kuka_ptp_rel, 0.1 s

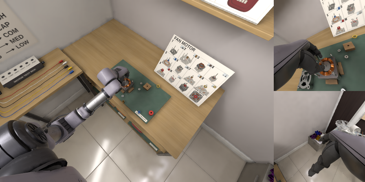R joints -3 7 135 -21 -100 67, 403 -362 246, 31 13 -94, 38 -92 0, 96, tips 15 -12 123, 26 105 124, 5 106 125, -16 106 122, -40 102 103. L joints -4 23 109 7 -64 31, 480 408 121, 11 -3 -99, -94 -34 -9, 24, tips 14 -28 124, 22 -67 125, 5 -67 125, -11 -40 66, -27 -38 59. Torso joints 480. Base. Head 43 63. Camera 206 43 833, 33 31 -89, 68 -73 0

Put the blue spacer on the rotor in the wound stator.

R: PTP_REL {A1 -0.02, A2 0.08, A3 0.02, A4 0.05, A5 -0.03, A6 0.04}
L: PTP_REL {A1 0.20, A2 0.65, A3 1.32, A4 0.50, A5 -1.47, A6 0.38}
L: GRIP(24.4)
